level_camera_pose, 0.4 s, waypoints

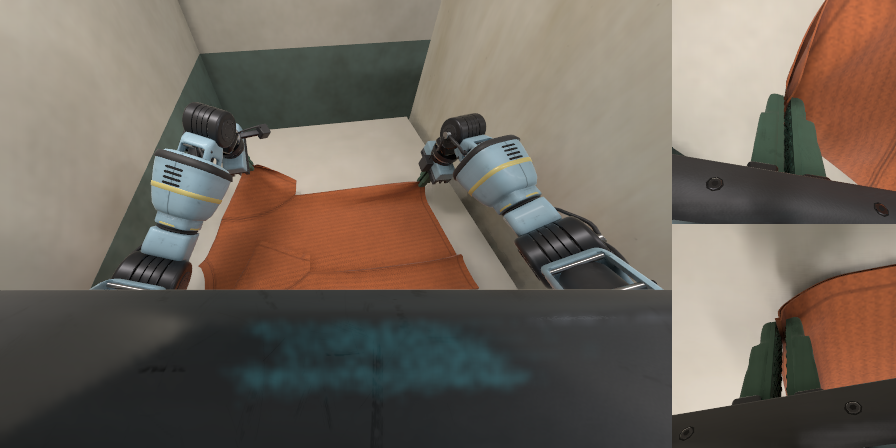R 269 505 524, -9 97 23, 16 24 -96, 6. L -247 433 513, -2 88 48, 16 48 -87, 3. Base. Head 0 54. Camera 714, 0 81 58, 100 0 0
R567626381491597523516524404006 L438608378498588548516548413003 B500500500 E500500

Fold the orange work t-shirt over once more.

R566626388491597522517523404007 L437608386497589546516546413001 B472493502
